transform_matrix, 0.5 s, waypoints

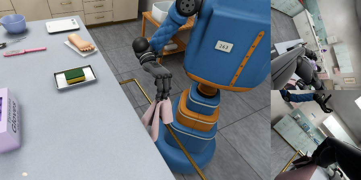R 444 -241 1040, 49 32 -81, 51 65 56, 0, tips 15 40 123, 24 52 125, 6 51 126, -13 47 121. L 522 55 1387, -21 -97 16, -88 26 39, 96, tips 17 13 122, 29 -106 123, 6 -107 125, -18 -107 121. Camera 895 -223 1514, -67 -19 -72, -33 94 5
right matrix: -0.705 0.513 0.490 0.444 0.692 0.649 0.316 -0.241 -0.156 0.561 -0.813 1.040; gripper: 0.000; thumb: 0.015 0.040 0.123; index: 0.024 0.052 0.125; middle: 0.006 0.051 0.126; ring: -0.013 0.047 0.121
left matrix: 0.420 -0.883 -0.208 0.522 0.058 0.255 -0.965 0.055 0.906 0.393 0.159 1.387; gripper: 0.096; thumb: 0.017 0.013 0.122; index: 0.029 -0.106 0.123; middle: 0.006 -0.107 0.125; ring: -0.018 -0.107 0.121

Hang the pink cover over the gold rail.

right matrix: -0.711 0.580 0.398 0.358 0.703 0.583 0.407 -0.156 0.004 0.569 -0.822 0.885; thumb: 0.023 0.079 0.101; index: 0.022 0.027 0.112; middle: 0.006 0.035 0.117
left matrix: 0.420 -0.883 -0.208 0.522 0.058 0.255 -0.965 0.056 0.905 0.394 0.158 1.387
